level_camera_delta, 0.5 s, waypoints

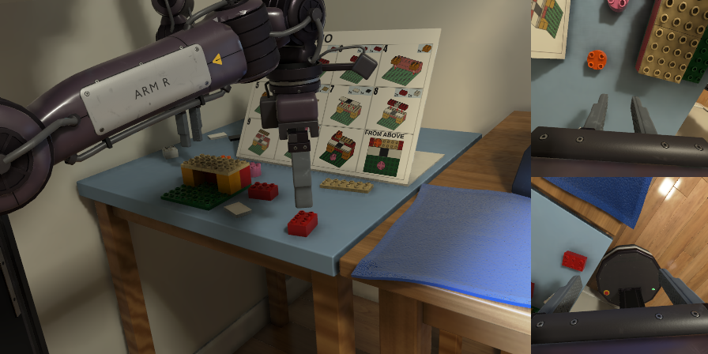R 25 243 625, 0 100 0, -3 0 -100, 110. L -188 291 1053, 0 100 0, -46 0 -89, 33. Base. Camera 1129, -3 35 94, 100 9 0

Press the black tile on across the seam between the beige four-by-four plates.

R501500500 L510519642501446500515 B500500500
